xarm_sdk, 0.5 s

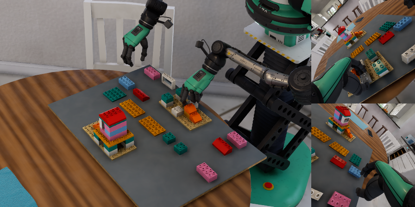R 488 -277 97, 0 0 -100, 100 0 0, 40, tips 15 19 124, 23 74 125, 7 74 125, -10 40 66, -22 39 59. L 430 -6 44, 0 -1 -100, -100 3 0, 27, tips 15 -25 124, 24 -68 125, 6 -68 125, -10 -43 56, -22 -42 51. Base. Camera 1376 1079 1162, -46 -64 -62, -81 58 1
right.set_servo_cartesian([487.6, -277.0, 96.5, -179.8, -0.1, 90.0])
right.set_gripper_position(353)
right.move_thumb(15.2, 19.0, 124.2)
right.move_index(23.1, 73.8, 124.7)
right.move_middle(7.0, 73.8, 124.7)
right.move_ring(-9.9, 40.4, 66.1)
right.move_little(-21.5, 39.4, 59.2)
left.set_servo_cartesian([429.9, -5.9, 43.6, 180.0, -0.7, -91.7])
left.set_gripper_position(242)
left.move_thumb(15.0, -25.3, 124.3)
left.move_index(23.9, -67.7, 125.4)
left.move_middle(6.1, -67.7, 125.5)
left.move_ring(-10.0, -42.8, 56.0)
left.move_little(-21.7, -41.7, 50.5)
base.move(0.0, 0.0, 0.0)

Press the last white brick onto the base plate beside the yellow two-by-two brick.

right.set_servo_cartesian([487.6, -277.1, 96.4, -179.8, 0.0, 90.0])
right.set_gripper_position(351)
right.move_thumb(14.5, 19.1, 124.2)
right.move_index(23.1, 73.9, 124.7)
right.move_ring(-9.9, 40.5, 66.2)
right.move_little(-21.2, 39.4, 58.6)
left.set_servo_cartesian([429.2, -6.3, 35.2, 180.0, -0.7, -91.6])
left.set_gripper_position(97)
left.move_thumb(18.0, -60.9, 110.5)
left.move_index(21.7, -49.8, 119.6)
left.move_middle(5.2, -49.5, 118.3)
left.move_ring(-9.9, -42.7, 55.8)
left.move_little(-21.0, -40.9, 51.3)
base.move(0.1, 0.0, 0.0)
